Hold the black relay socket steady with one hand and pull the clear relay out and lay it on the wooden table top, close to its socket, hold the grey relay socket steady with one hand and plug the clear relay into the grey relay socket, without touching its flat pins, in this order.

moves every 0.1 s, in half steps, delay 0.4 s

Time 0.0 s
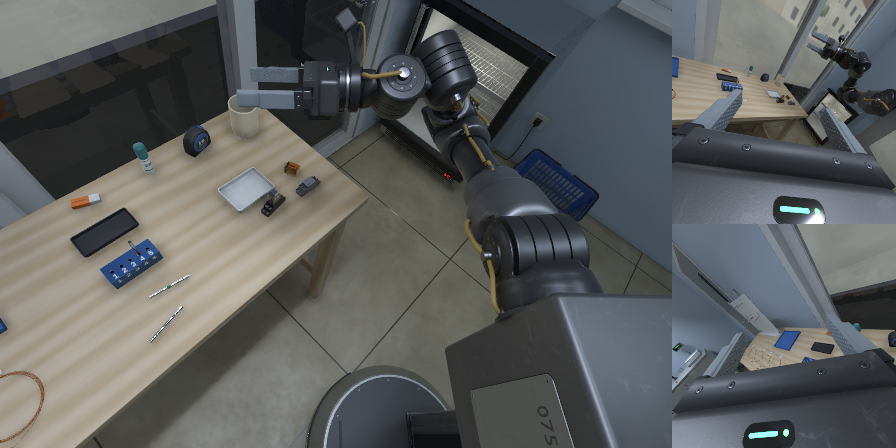C558 R484586354401509496500539592110e583621390 L496609218478508597594474523110e532646112

hold
R500504500 L500504500
R500518500e500518500 L500518500e500518500
R500536500e500536500 L500536500e500536500
R500552500e500552498 L500552500e504550500
R500554500e502556496 L500554500e506552500
R500548500e502550498 L500548500e504548500
R500542500e500544500 L500542498e500544500
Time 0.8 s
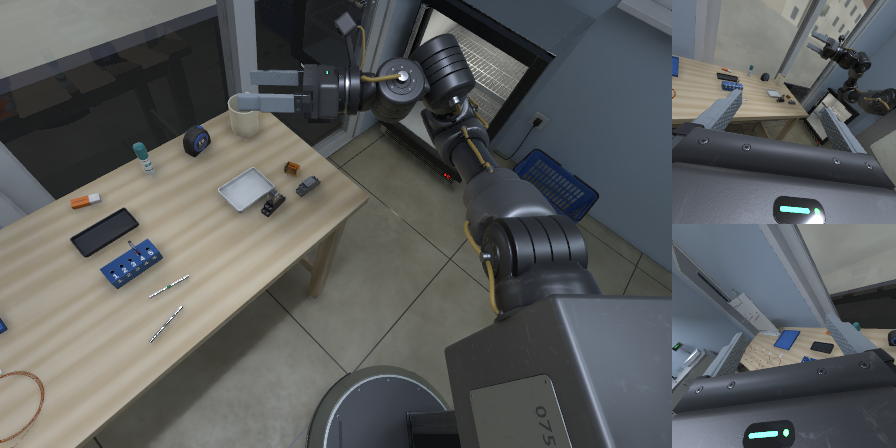C558 R484590354401509496500539592110e583625389 L496613218478508597594474523110e533649112

R500538500e498538502 L500538498e496540500
R500528500e496526506 L500528500e492532500
hold
hold
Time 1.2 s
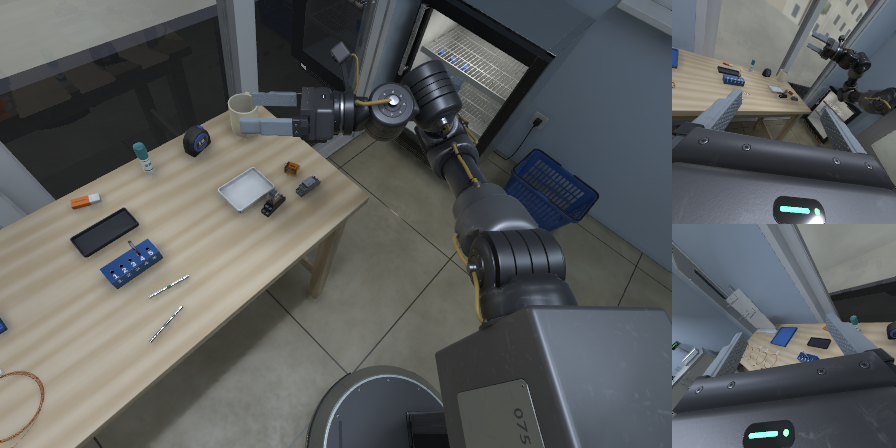C558 R484600354401509496500539592110e584635389 L496623218478508597594474523110e534659112

hold
hold
hold
R496510498496500496460 L497502516498502502460
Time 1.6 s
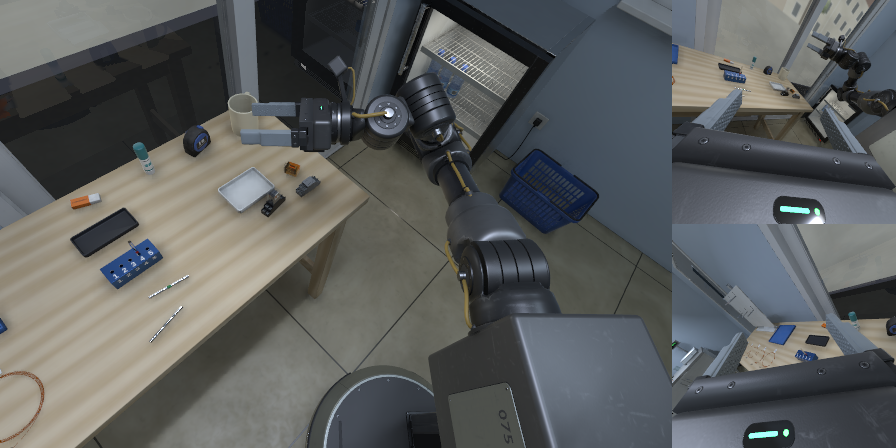C558 R484603354401509496500539592110e583638390 L495626218478508597594474523110e532663112

R494518496492500490460 L496500536496504504460
R488532494487500479460 L491500568494508506460
R482546491483500471500 L488500594492510506460
R479554487479500467500 L485500607490512508468
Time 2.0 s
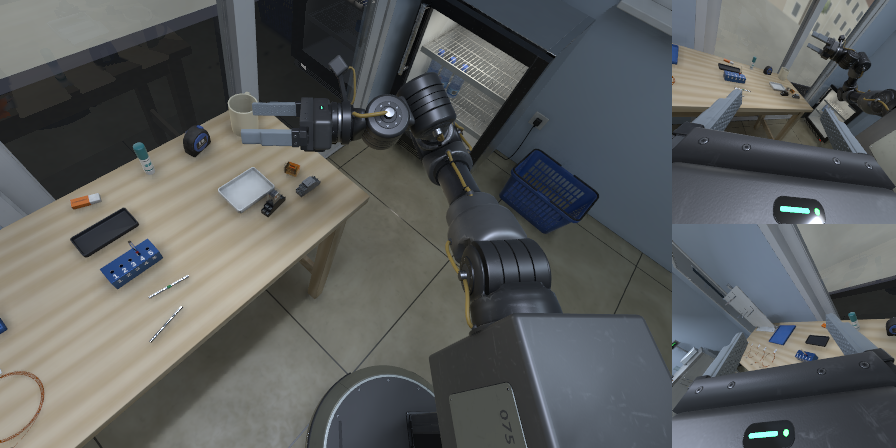C558 R484604354401510496500540592110e583638390 L495626219478508597594474523109e532663113

R479554487477502467500 L485500611490512510500
R481554487477502467460 L487500614490512510500
R483552485477500465461 L487500614488512509500
R485554487477500465500 L487500612488512509500
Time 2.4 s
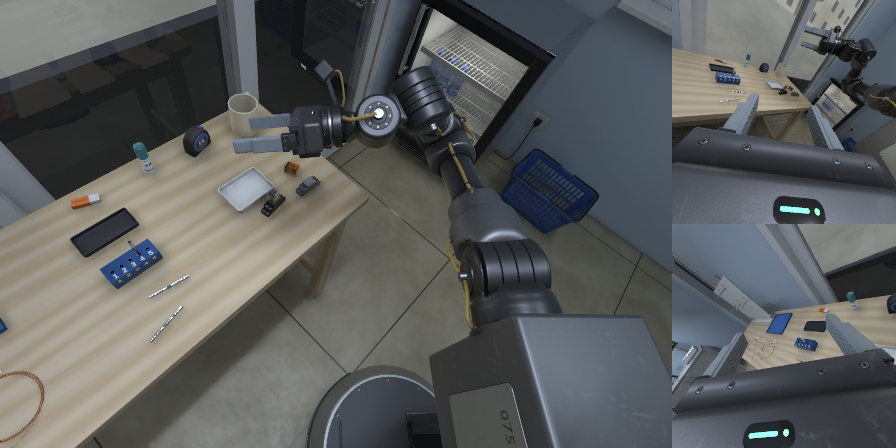C558 R480612352404527494508549587099e581628392 L493626236484512598596479518053e518661127

R486552489479504467500 L485500611490512510500
R490552496481508467500 L485500613490514508500
R496550500483512467500 L485500611490512510500
R502550506485516467500 L487500612490512510500
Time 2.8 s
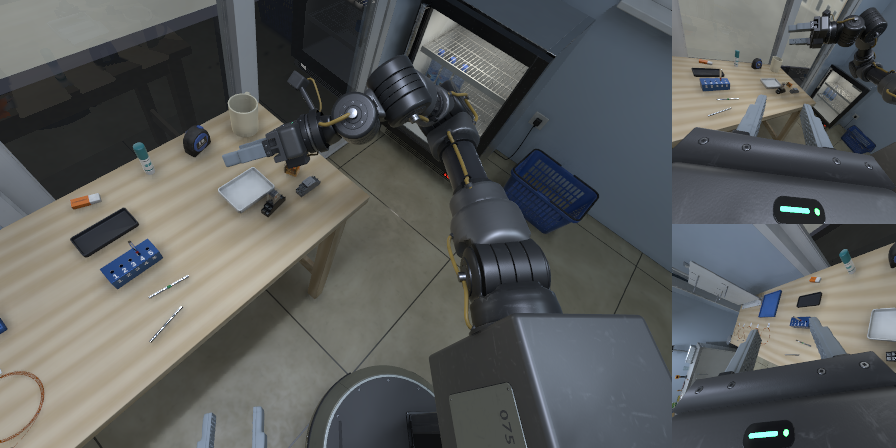C558 R477623350413547489522559578053e578617393 L490626259492519598599487510049e506655148

R506550508487520467500 L487500610490512510500
R506548508487520467500 L485498609490512510500e486442601
R506550506487520467500 L486498603490512510500e492438598
R506548508487520467500 L489500580492508506500e499452578
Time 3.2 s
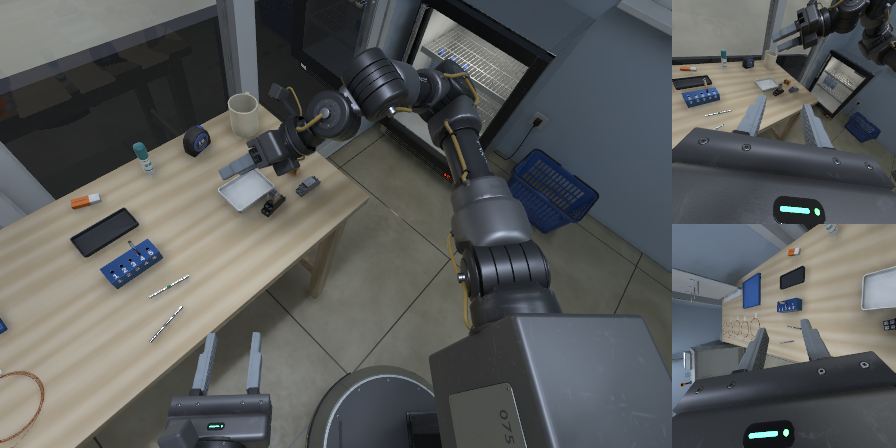C558 R475634350425565488542560568046e573606393 L487626282500526597600494502049e500646168

R508546508489520468500 L492498552496504504500e500464548
R510544508491522470500 L495500524498502502500e501484522
R512538510493524472500
R513534517495528474500
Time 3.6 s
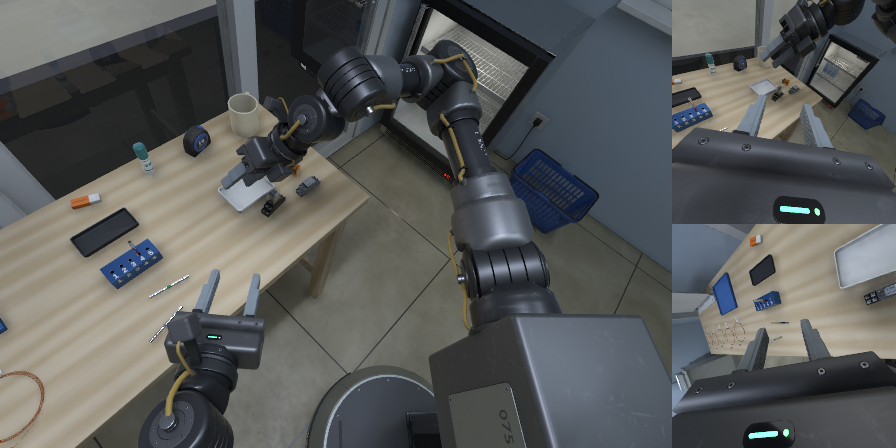C558 R476644351440579492564554555046e567596391 L485626302507533594600499493049e498634187

R515530523499530474500
R517528525501532476500
R517526525503532476500e463454474
R517526525503532476500e465450473
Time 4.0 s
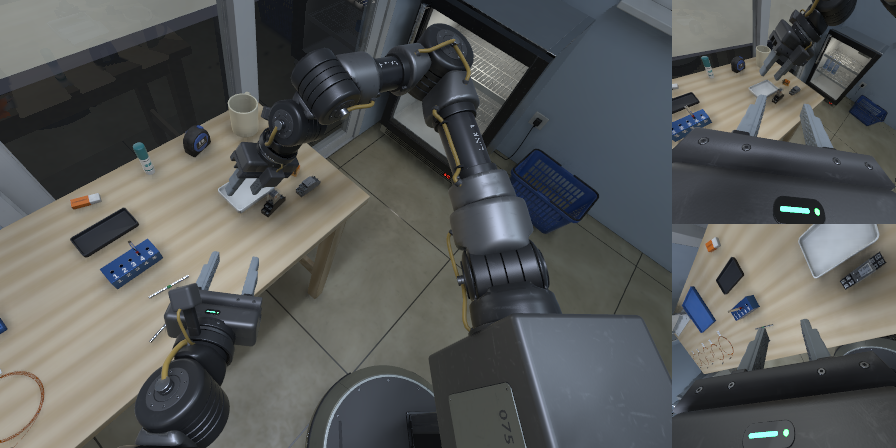C558 R478652354456590496582542540046e561589388 L484626305507534594600500492049e498632190

R517524525501532476500e463456470
R517524525501534476500e461462468
R517522525503534478500e459466468
R515514525507534480500e461472470
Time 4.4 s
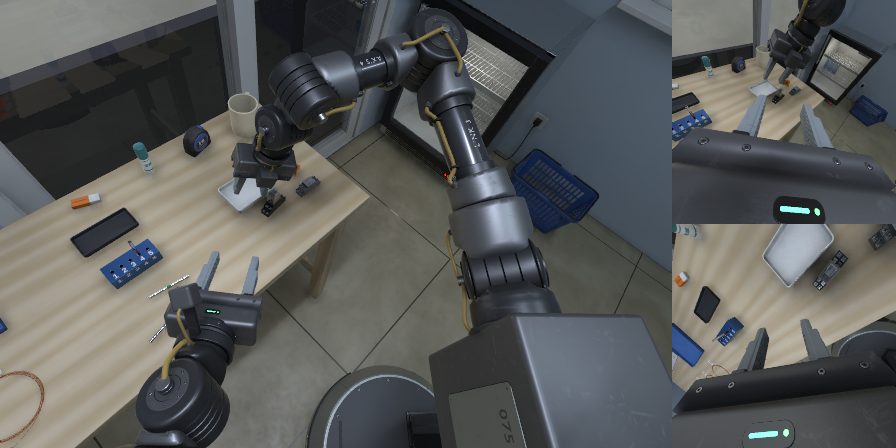C558 R482658359473596505594526520046e553580383 L484626305507534594600500492049e498632190

R515508527511534484500e463472468
R513502529513534487500e463468464
R511498528514534489500e465470465
R511496528514534489500e462470458
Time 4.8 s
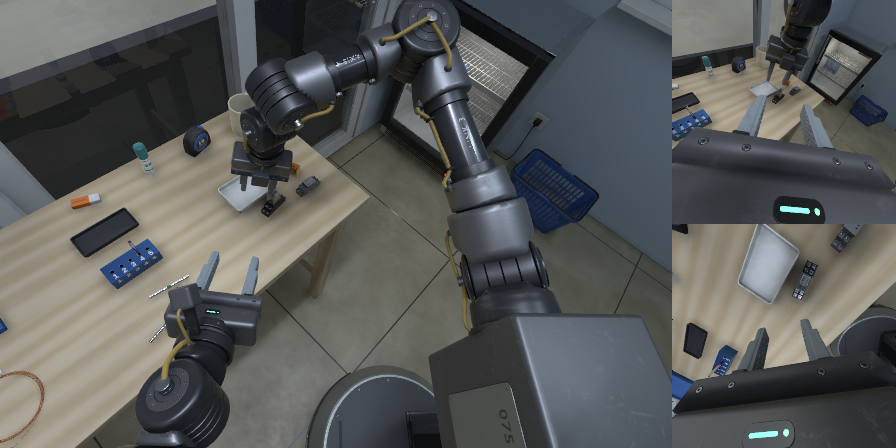C558 R485662364490599511599511497046e546573377 L484626305507534594600500492049e498632190

R513496529516534489500e460476458
R513496529516536489500e461484464
R513498527514536489500
R511508524512532491500
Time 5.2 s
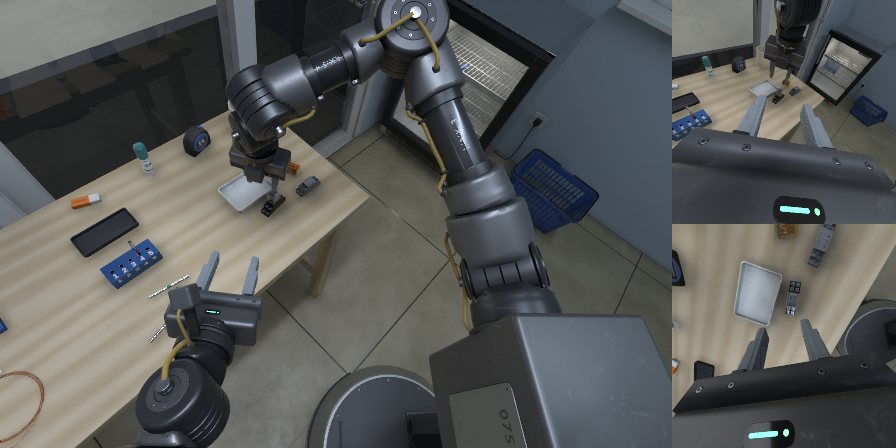C558 R487662370502598521596503474046e539568370 L484626305507534594600500492049e498632190

R509518520512526493500
R505528514508516494500
R504530506504508496500
R502520502
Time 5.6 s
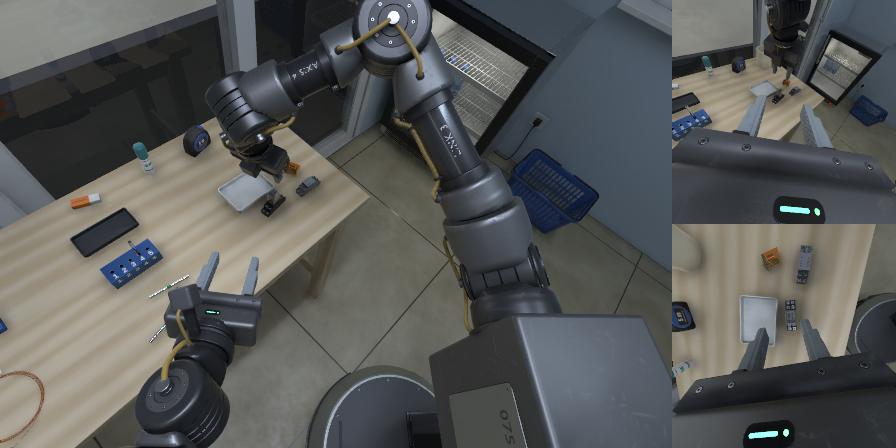C558 R490662376516594529587500451046e531566363 L484626305507534594600500492049e498632190

hold
hold
hold
hold
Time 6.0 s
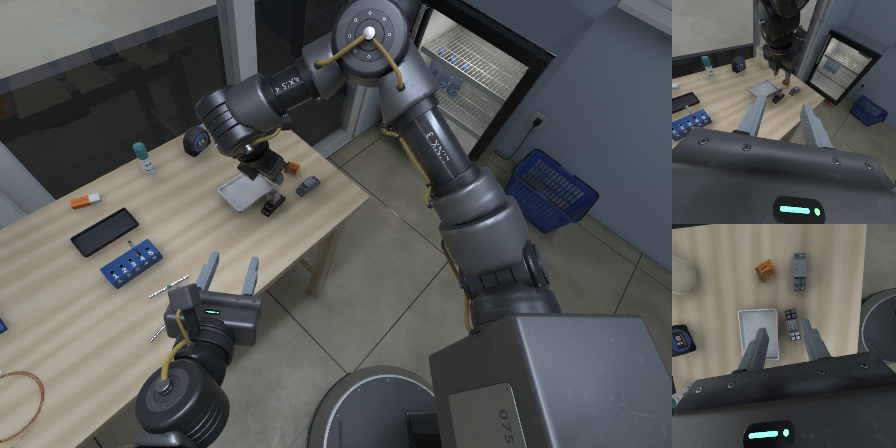C558 R490668378521593531583499444046e527570362 L484626305507534594600500492049e498632190

R504512494
R508528490
R511552486
R508566488
R504566492
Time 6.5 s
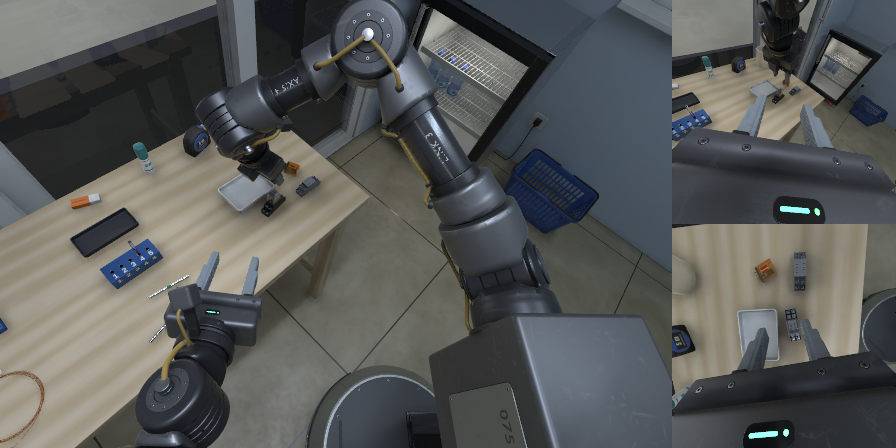C558 R491668377521593531583500445046e526570362 L484626305507534594600500492049e498632190

R502556496
R500536498
R500520500
hold
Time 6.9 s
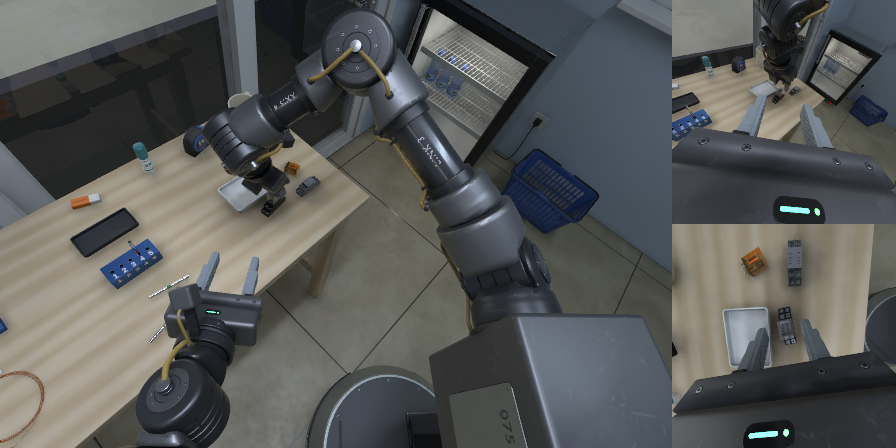C558 R492680375521593531583500445046e523576363 L484626305507534594600500492049e498632190

hold
hold
R500500498500500500460
R502500498500500500460
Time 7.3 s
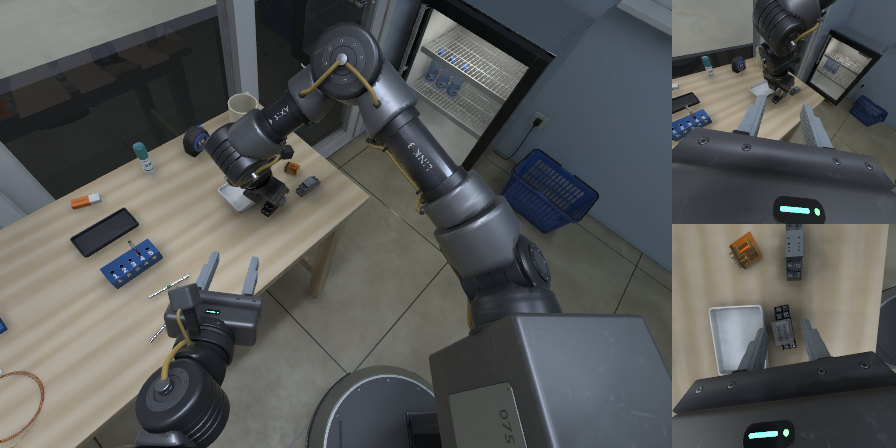C558 R492686375521593531583500445046e522580363 L484626305507534594600500492049e498632190

R500498500500500500460
R500498500500502500467
hold
R500500500500500500500
hold
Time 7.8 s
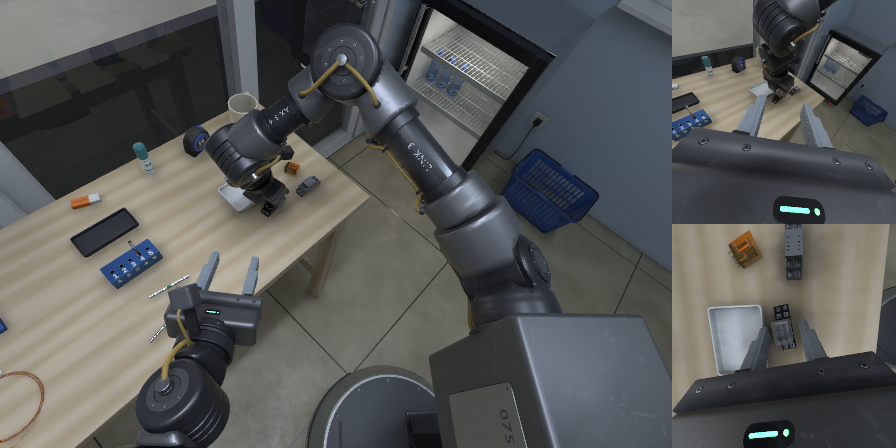C558 R492686375521593531583500445026e522580363 L484626305507534594600500492049e498632190

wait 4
R502482498
R500462498
R498436490496498502500
R497422480490494504500
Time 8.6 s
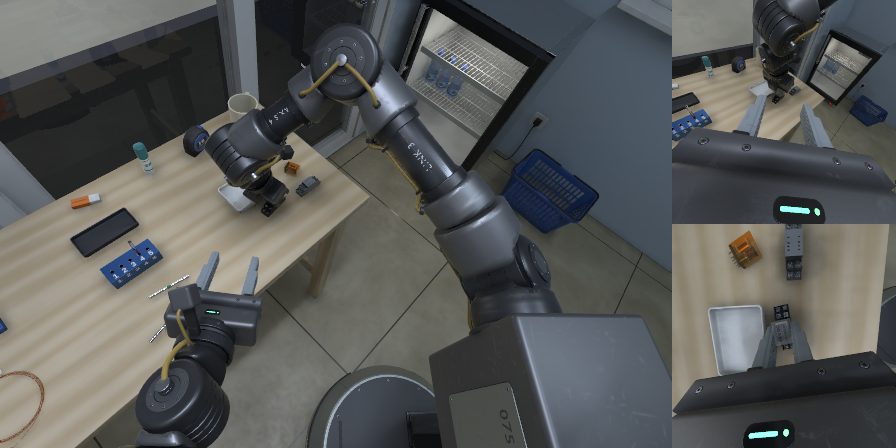C558 R492686375521593531583500444020e522580363 L484626305507534594600500492049e498632190

R496422464480490507500
R494434450472488509500
R492442444468486511500
R491446440466484511500
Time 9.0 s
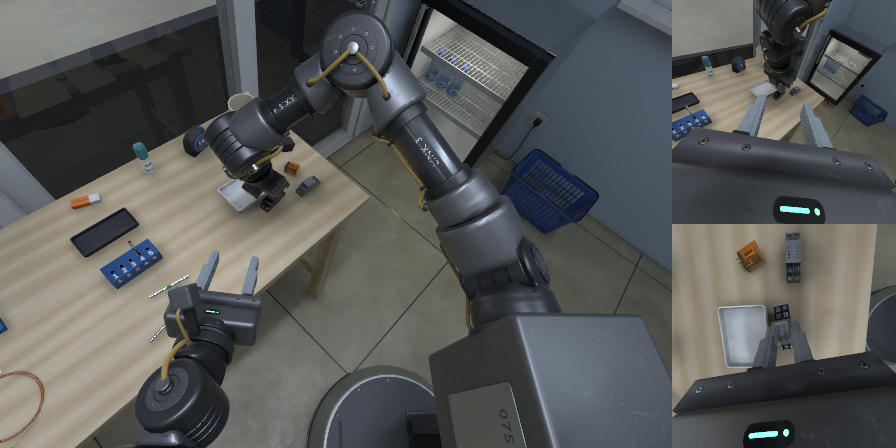C558 R492675373519594528584499446020e526573364 L484626305507534594600500492049e498632190

R489444437463484512500
R491442436463484512500
R491442438465484513500
R493442438466484511500
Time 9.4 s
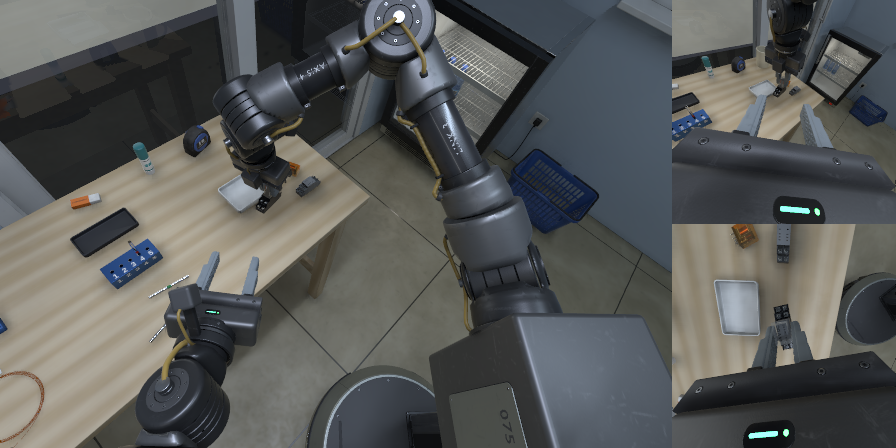C558 R490662363510599509589495455020e537567369 L484626305507534594600500492049e498632190

R493444440466484511500
R491442438463484512500
R491440438463484512500e525518521
R493438438466484511500
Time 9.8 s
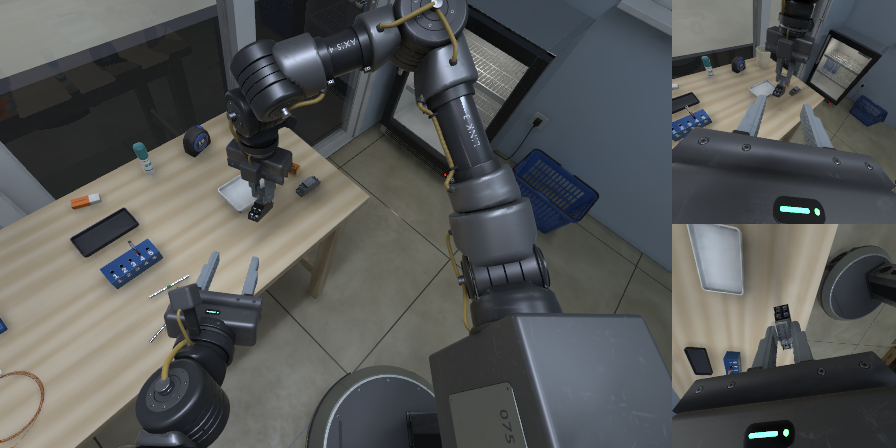C558 R489651350502599486594493467020e546566373 L484626305507534594600500492049e498632190

R493438438466484511500
R493440438465484513500
R493442436468486511500
R495446436472488509500
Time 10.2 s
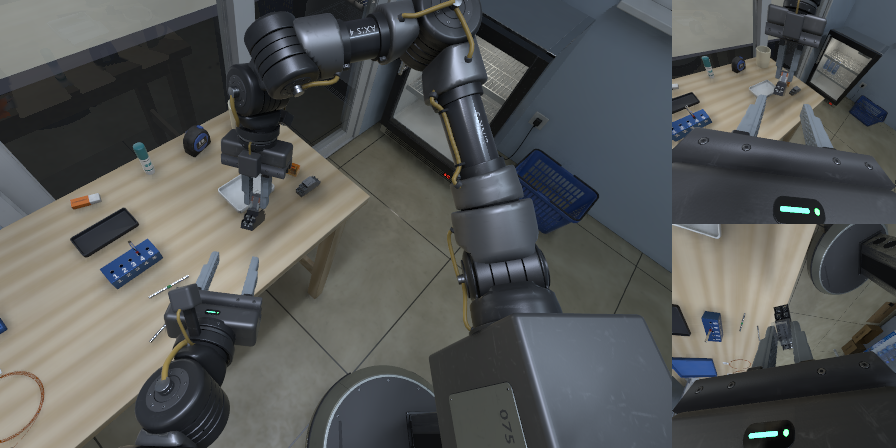C558 R487639337497592462598494480020e552568377 L484626305507534594600500492049e498632190

R496460446482492505500
R496476460490496504500
R499488476
hold
